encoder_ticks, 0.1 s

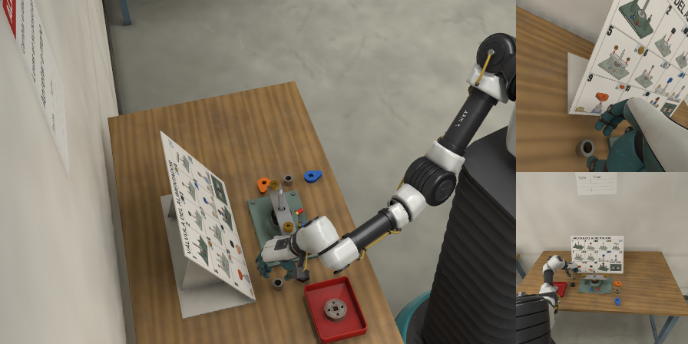R joints 37 -10 49 -41 -66 62, 616 -207 60, -1 -1 -100, 67 -74 0, 37, tips 15 21 124, 24 73 125, 6 73 125, -10 40 66, -22 39 60. Torso joints 447. Base. Camera 1062 681 1562, -28 -61 -74, -88 48 -5
2464,1934,2604,1584,1295,2758,37,15,21,124,24,73,125,6,73,125,-10,40,66,-22,39,60,447,0,0,2048

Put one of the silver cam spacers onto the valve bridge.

2455,1938,2603,1591,1325,2732,37,15,21,124,24,73,125,6,73,125,-10,40,66,-21,39,60,447,0,0,2048
